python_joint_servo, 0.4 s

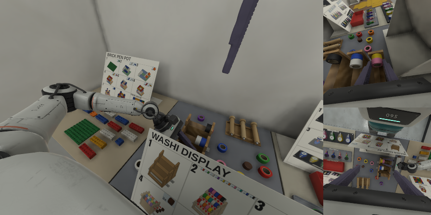R joints 154 7 -116 70 -27 102 -125, 372 -28 454, 0 0 -100, 0 100 0, 128. L joints 74 56 -93 115 -77 40 -48, 405 54 69, 5 -72 -69, -100 1 -9, 41. Torso joints 386. Base. Camera 144 43 516, 67 39 -63, 51 -86 0
right.servo_j([2.682, 0.117, -2.033, 1.226, -0.471, 1.774, -2.190])
right.gripper.move(0.128)
left.servo_j([1.294, 0.979, -1.620, 2.014, -1.337, 0.693, -0.830])
left.gripper.move(0.041)
torso.move(0.386)
base.move(0.000, 0.000, 0.000)

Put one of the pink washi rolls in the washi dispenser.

left.servo_j([1.290, 0.976, -1.621, 2.010, -1.340, 0.691, -0.832])
left.gripper.move(0.056)
